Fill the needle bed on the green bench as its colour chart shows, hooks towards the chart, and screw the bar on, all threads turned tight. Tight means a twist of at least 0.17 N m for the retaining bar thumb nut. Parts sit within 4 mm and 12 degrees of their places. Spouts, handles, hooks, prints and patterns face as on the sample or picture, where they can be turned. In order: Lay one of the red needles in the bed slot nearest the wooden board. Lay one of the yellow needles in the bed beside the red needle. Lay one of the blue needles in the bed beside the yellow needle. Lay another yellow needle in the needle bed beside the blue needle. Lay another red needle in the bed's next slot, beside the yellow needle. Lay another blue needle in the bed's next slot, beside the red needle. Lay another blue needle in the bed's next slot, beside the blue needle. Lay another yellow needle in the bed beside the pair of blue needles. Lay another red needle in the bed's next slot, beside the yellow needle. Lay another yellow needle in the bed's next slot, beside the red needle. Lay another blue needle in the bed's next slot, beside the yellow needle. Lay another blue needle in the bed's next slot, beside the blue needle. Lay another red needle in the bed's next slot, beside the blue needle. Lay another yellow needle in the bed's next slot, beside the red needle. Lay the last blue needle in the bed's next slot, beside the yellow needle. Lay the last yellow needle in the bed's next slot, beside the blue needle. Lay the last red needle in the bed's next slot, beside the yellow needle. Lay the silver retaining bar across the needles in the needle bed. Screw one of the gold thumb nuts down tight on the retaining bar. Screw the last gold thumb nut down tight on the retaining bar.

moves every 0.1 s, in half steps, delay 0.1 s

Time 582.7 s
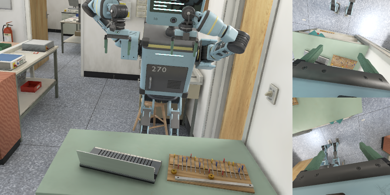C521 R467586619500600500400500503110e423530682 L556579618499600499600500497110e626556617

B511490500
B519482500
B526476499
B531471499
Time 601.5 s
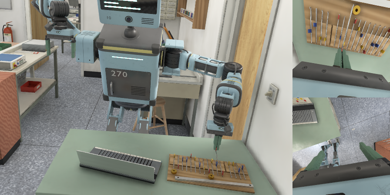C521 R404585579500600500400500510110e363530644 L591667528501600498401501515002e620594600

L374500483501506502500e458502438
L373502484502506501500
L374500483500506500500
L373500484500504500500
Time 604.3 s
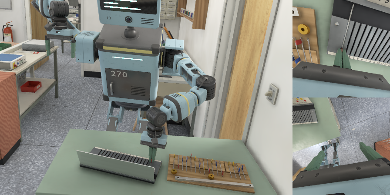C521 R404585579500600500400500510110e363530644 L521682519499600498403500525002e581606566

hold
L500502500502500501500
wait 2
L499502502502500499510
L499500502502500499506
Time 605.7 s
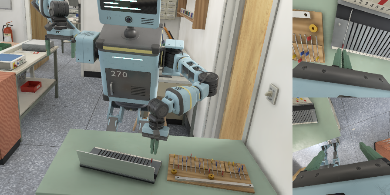C521 R404585579500600500400500510110e363530644 L523670519500600499403500525005e584600566

L612488509500494500500
L622500510
L623500508500496500500
L624500509500494500500
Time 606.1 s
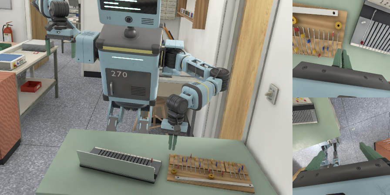C521 R404585579500600500400500510110e363530644 L545666521500600498402500522005e599597576

L624500509500494500500
L623500508500496500500
L623500508500496500504e545488554
L623500508498496499500
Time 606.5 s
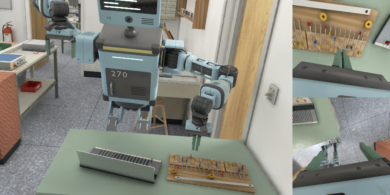C521 R404585579500600500400500510110e363530644 L572666523499600498402500518005e612596588

L625500507498494499500
L624502509501494498500
L621504508501496498500
L602518506500496500500
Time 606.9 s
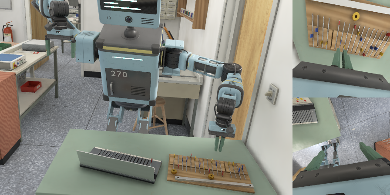C521 R404585579500600500400500510110e363530644 L602666525500600498401500514008e620595600

L577536506
L545542503
L516538501
L502522501
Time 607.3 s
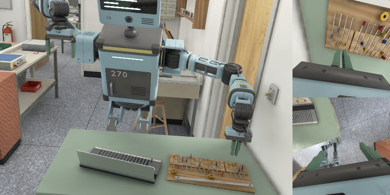C521 R404585579500600500400500510110e363530644 L616672526500600498401500513008e621596601

hold
hold
L499508496
L499518489
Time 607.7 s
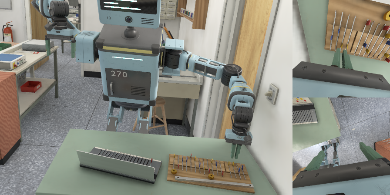C521 R404585579500600500400500510110e363530644 L616675526500600498401500513008e620597601

L497526489
L498528493
L499526498
L500522500e496502493
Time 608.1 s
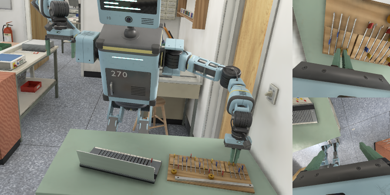C521 R404585579500600500400500510110e363530644 L616681524500600498401500513008e618600598

L500514500
L501504498500498500492
hold
hold
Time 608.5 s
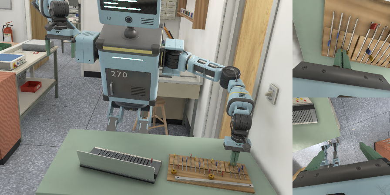C521 R404585579500600500400500510110e363531644 L616683523500600498401500512002e618600597

hold
L500496500
L500484500
L500468500
L498454499
L490444499
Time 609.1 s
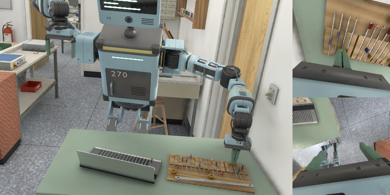C521 R404585579500600500400500510110e363531644 L616680524500600498401500512002e618599598

L466442496500502500500
L437450494
L407470492500504500500
L382488489502506501500
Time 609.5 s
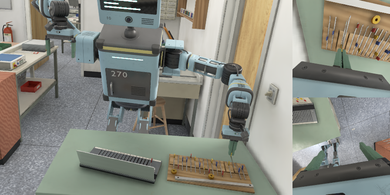C521 R404585579500600500400500510110e363530644 L609668523500600497401500513002e620595599

L372500488e471498456
L372502488500504500500e466494451
L372500488500506500500e461500449
L372500488e451506444
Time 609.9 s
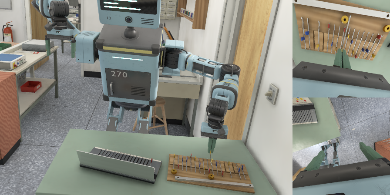C521 R404586579500600500400500510110e363531644 L583666521500600498401501516002e614595591

L372500488499504502500
L372500488499506502500
L374502491500506500500
L372500488500504500500
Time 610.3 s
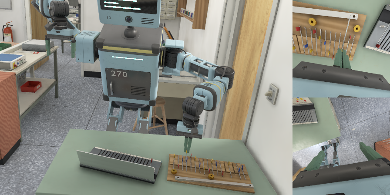C521 R404585579500600500400500510110e363530644 L555666518500600498402500520002e603596579

L372500488500504500500e418502445
L376502489500504500500
L393516490500504500500
L413532492499504502500
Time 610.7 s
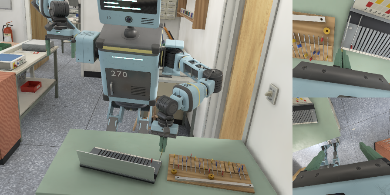C521 R404585579500600500400500510110e363530644 L528667516500600499403500523002e585597567

L449540496
L482538499
L498524499500500500500
hold
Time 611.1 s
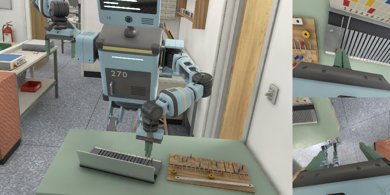C521 R404585579500600500400500510110e363530644 L515674515499600499403500525002e575602563

L500500500
hold
hold
L501506498498500501500
L499514498496500501500
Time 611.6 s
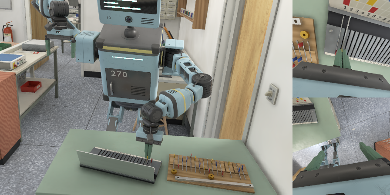C521 R404585579500600500400500510110e363530644 L515675515499600499403500525002e575603563

L499518498494500500500
L499516498493500502500
L501516498
L502514501
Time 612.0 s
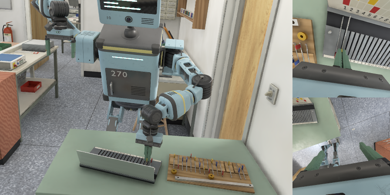C521 R404585579500600500400500510110e363530644 L515678514498600495403500525002e575604563

L501510504
L502506509
L502506507502500499500
L501506504507500498500
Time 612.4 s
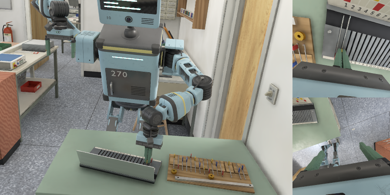C521 R404585579500600500400500510110e363530644 L516681515498600494403500525002e576606564

L499506504509500496500
L499504504507500498500
L501502502
hold
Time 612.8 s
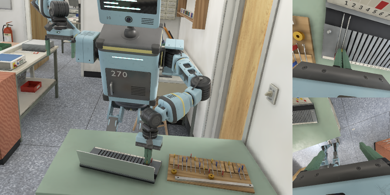C521 R404586578500600500400500510110e363530644 L516682515499600498403500525002e574606563

hold
L501502504502500499510
L501502504502500499506
L499498502
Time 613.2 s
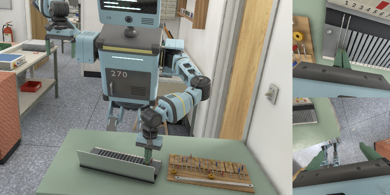C521 R404585579500600500400500510110e363530644 L516682515500600498403500525006e574606563

L498482499
L499468498
L502456499
L508448500
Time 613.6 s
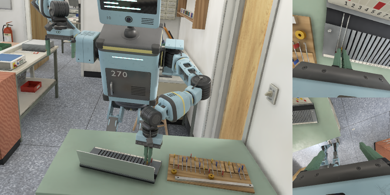C521 R404585579500600500400500510110e363530644 L515679515500600499403500525005e574605563

L529444502
L556448501500498500500e553466517
L589466503e571472529
L613488505500496500500
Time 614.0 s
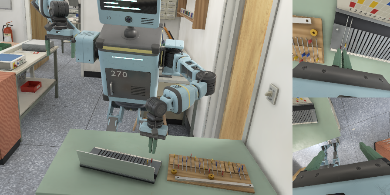C521 R404586579500600500400500510110e363530644 L522667515500600498403500524005e581598565

L626498505
L626500505500496500500
L624500504500494500500
L623500506
